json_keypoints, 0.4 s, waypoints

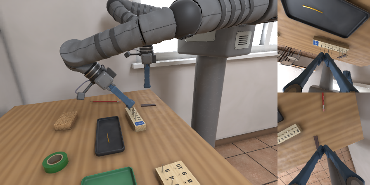R 345 -91 899, -2 -5 -100, -47 -88 5, 0. L 512 55 893, -63 13 -77, -11 -99 -7, 1. Camera 729 560 1128, -43 -84 -33, -88 47 -5
{"right": {"points": [347.4, -85.4, 1018.4, 349.2, -82.5, 898.0, 339.8, -100.2, 899.1]}, "left": {"points": [587.6, 40.2, 984.7, 510.8, 45.2, 892.0, 513.2, 65.7, 893.5]}}

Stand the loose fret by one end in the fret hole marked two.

{"left": {"points": [587.0, 38.3, 971.4, 510.7, 45.2, 878.5, 513.0, 65.0, 880.2]}}
